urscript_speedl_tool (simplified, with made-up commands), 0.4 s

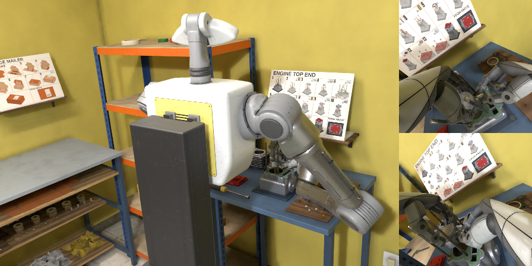R 325 675 1538, -62 34 71, 75 1 66, 1, tips 16 38 135, 17 62 135, 7 48 68, -12 47 61. L 298 652 1569, -1 99 -12, -68 -10 -73, 43, tips 13 -18 134, 25 -74 136, 6 -80 135, -11 -74 131. Base. Camera 817, -2 31 95, 100 8 0

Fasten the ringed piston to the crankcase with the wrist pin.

right: speedl(in_tool([-0.001, 0.003, 0.003, 0.07, 0.00, -0.04]), a=5)
right: rq_move(255)
right: set_thumb([0.000, 0.000, 0.000])
right: set_index([0.000, 0.000, 0.000])
right: set_middle([0.000, 0.000, 0.000])
right: set_ring([0.000, 0.000, 0.000])
left: speedl(in_tool([0.000, 0.000, 0.000, 0.00, 0.00, 0.00]), a=5)
left: rq_move(185)
left: set_thumb([-0.003, 0.000, 0.000])
left: set_index([0.000, 0.000, 0.000])
left: set_middle([0.000, 0.000, 0.000])
left: set_ring([0.000, 0.000, 0.000])
set_base([0.000, 0.000, 0.000])
